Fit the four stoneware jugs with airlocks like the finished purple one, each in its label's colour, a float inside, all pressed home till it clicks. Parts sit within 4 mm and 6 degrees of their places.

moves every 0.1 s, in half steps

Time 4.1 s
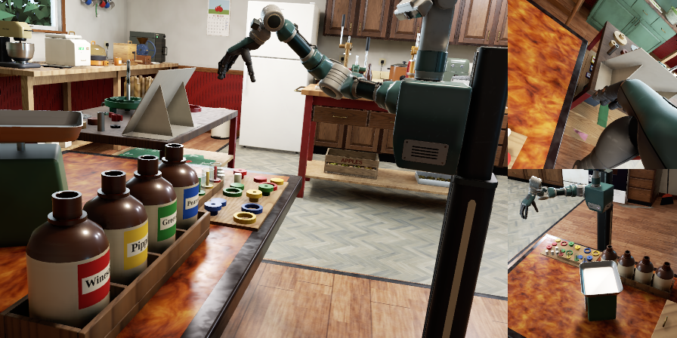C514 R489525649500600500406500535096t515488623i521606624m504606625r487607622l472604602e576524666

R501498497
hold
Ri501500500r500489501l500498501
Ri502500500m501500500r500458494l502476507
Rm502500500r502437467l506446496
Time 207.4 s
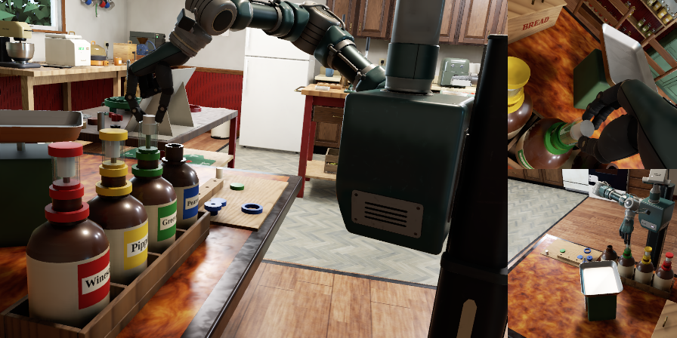C514 R456533471500600499401500511017t515529625i524563626m506559625r490542557l479541552e536488532

Rt500499500i500503500m500503500
R499502498t500498499i500503500m500503500
Rt500495499i500507500m500508500r500500501l500499501
Rt500497499i500508500m500509500r500500502
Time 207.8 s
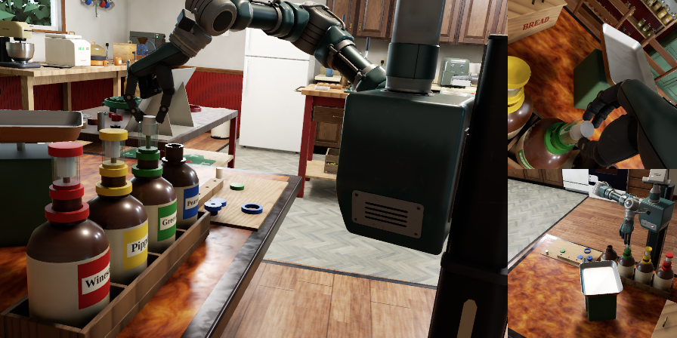C514 R456533471500600499401500511023t515526624i524565625m506563625r490542558l479541552e536488532

Rt500499500i500505501m500508501r500497504l500498505
Ri500499500r500498506
Rm500499500
Rr500501503l500500503
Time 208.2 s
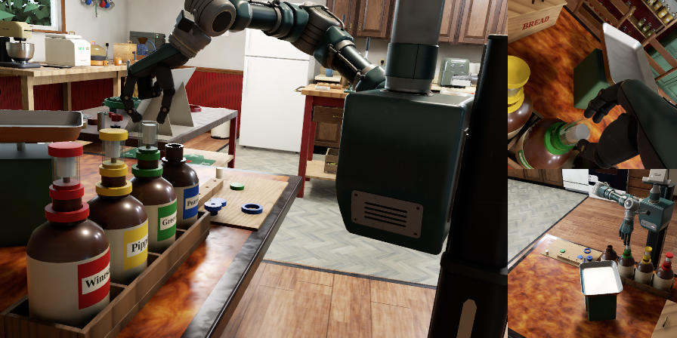C514 R455534471500600499401500511029t515525624i524569625m506570626r490540564l478539557e536488532

Ri500499500r500500502
hold
hold
R505480507t500498500i500503500m500502500e511492502
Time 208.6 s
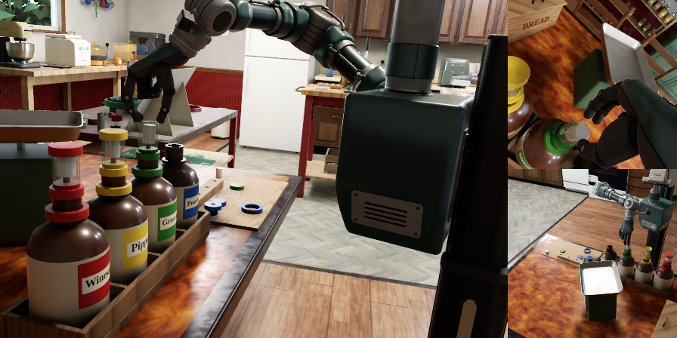C514 R456534471500600499401500511028t515525624i524568625m506568625r490540565l478539559e536488532

R510464522t500492500i500508500m500508500e524488508
R521476554501506502500t500487500i500513500m500513500e541500529
R530508583500512500500m500510500e553516548
R532534601500520500500e559526554
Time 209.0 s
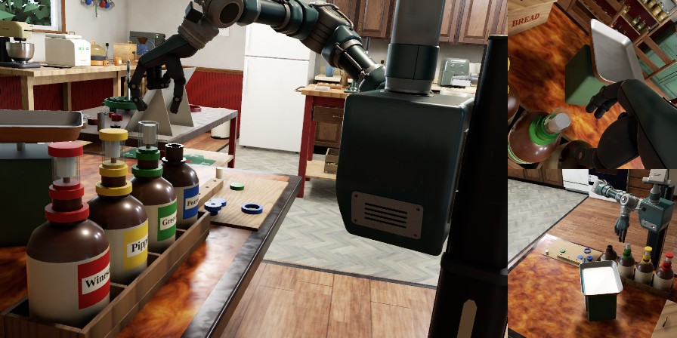C514 R459530481499600499401499514051t515514625i524580625m506580625r490540565l478539559e543488537

R533542603500522500500e560530550
R533546599502524499500
R535548596502524499500
R535550596502524499500
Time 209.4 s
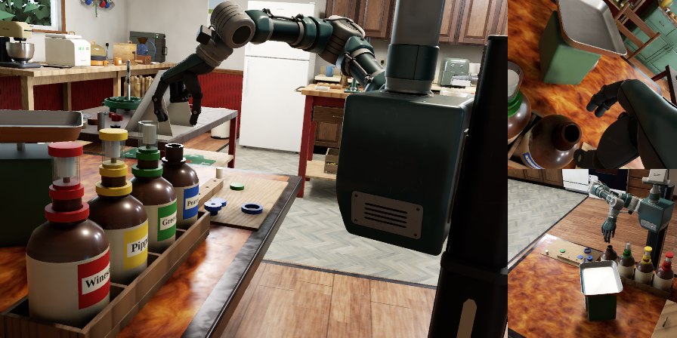C514 R465539503499600499405499530054t515512624i524581625m506581625r490540565l478539559e555494547

R533550597502526499500e556534534
R533550597502526499500e554532529
R532550595502524499500e555532526
R532552595502524499500
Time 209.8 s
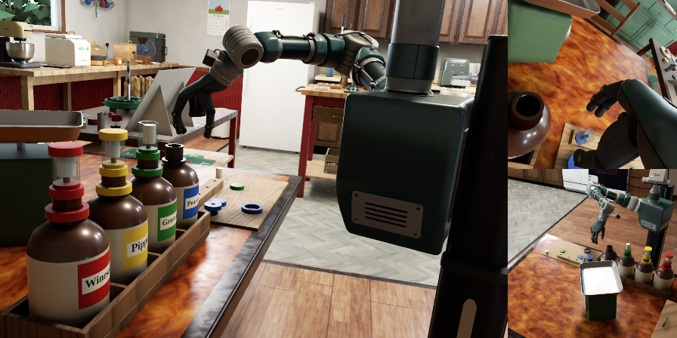C514 R472550523499600499411500546054t515512624i524581625m506581625r490540565l478539559e566501553

R532554595500524500500
R532554595500524500500
R533554597502524499500
R532552595502524499500e540530510
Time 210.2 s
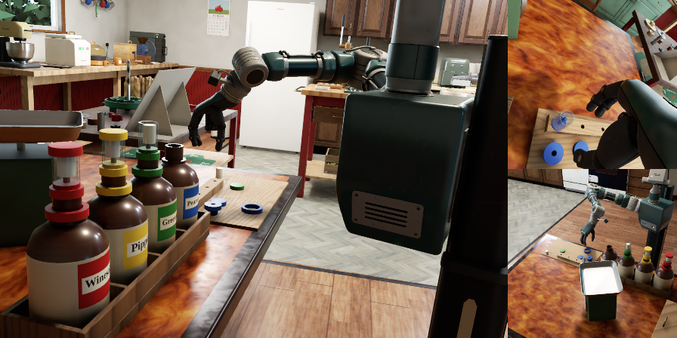C514 R478561543499600499420500561054t515512624i524581625m506581625r490540565l478539559e576510558

R532552595502524499500e540526508
R532550595503526501500e534526506
R532552595502526499500
R532554595502524499500
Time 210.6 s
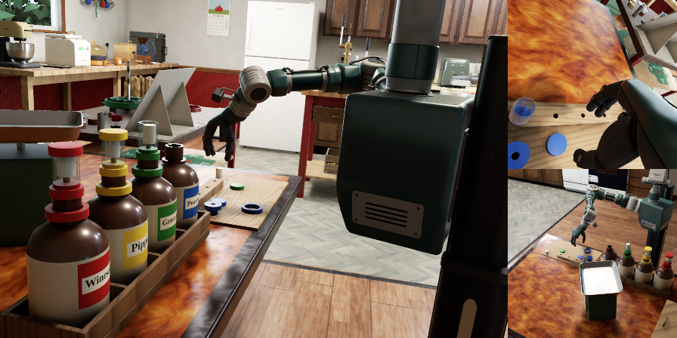C514 R484572563500600500432500574054t515512624i524581625m506581625r490540565l478539559e583515559

R531552597502524499500
R533552597501524502500
R533550597500524500500e511518502
R533548597502524499500e501514502
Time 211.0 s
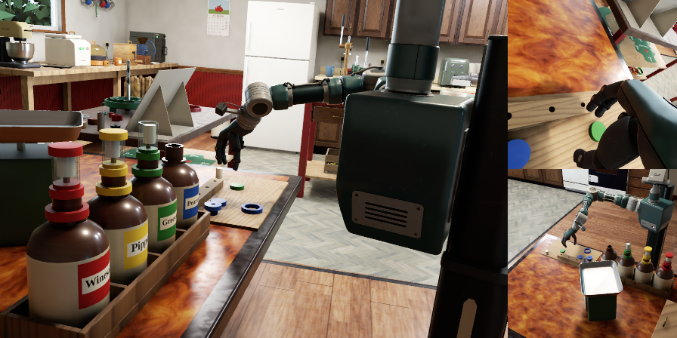C514 R491583584500600499446500584054t515512624i524581625m506581625r490540565l478539559e587520560

R529542594502524499500e494514502
R527534577503518501500e494514502
R522524558503512501500
R511512530
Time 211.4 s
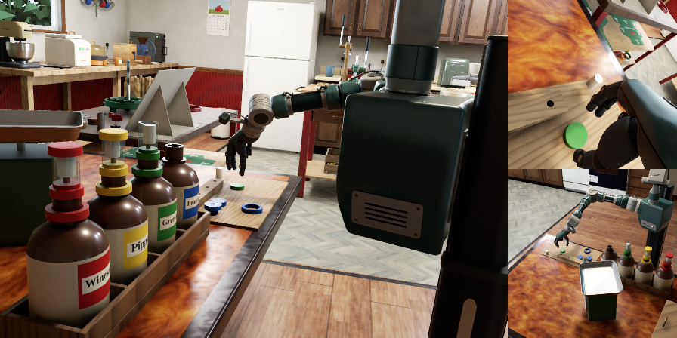C514 R496591600500600500457500590054t515512624i524581625m506581625r490540565l478539559e586522560

R504504509500502500500
R499498498
hold
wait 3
R500496496
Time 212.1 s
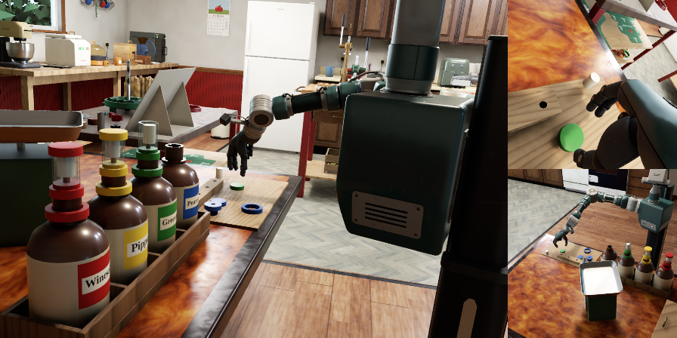C514 R496591602500600500458500591054t515512624i524581625m506581625r490540565l478539559e586523560

hold
hold
hold
R503518497t500503500i500497500m500498500
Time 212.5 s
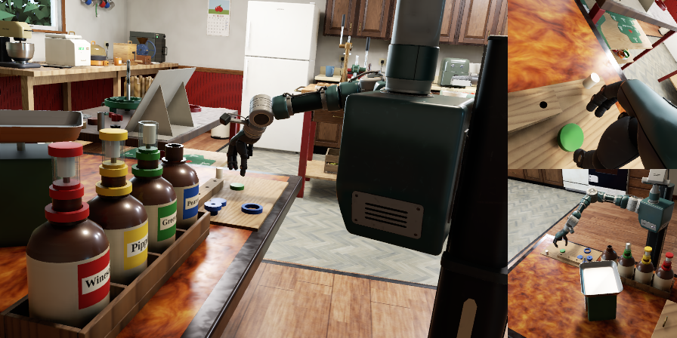C514 R496591602500600500458500591054t515512624i524581625m506581625r490540565l478539559e586523560

R504536494t501506500i500498500
R506548493t500502500i500498500
R504546494m500499500
R503538497
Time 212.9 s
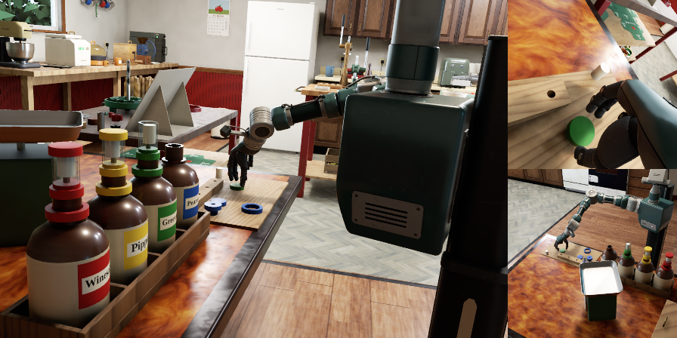C514 R497601601500600500458500591049t515515624i524579625m506579625r490540565l478539559e585526560

R501526497
R499512498
hold
hold
Rt500503500i500497500m500497500
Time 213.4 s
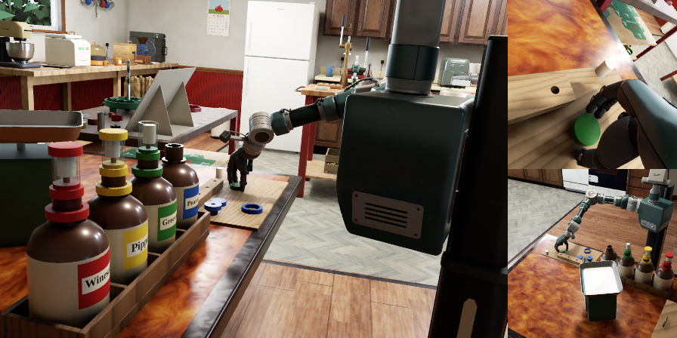C514 R497603601500600500458500591049t515515624i524579625m506579625r490540565l478539559e584527561

Rt500508500i500492500m500492500
Rt500505500i500494500m500495500
Rt500505500i500498500
Rt501507498i500498499m500499499r500500497l501500497
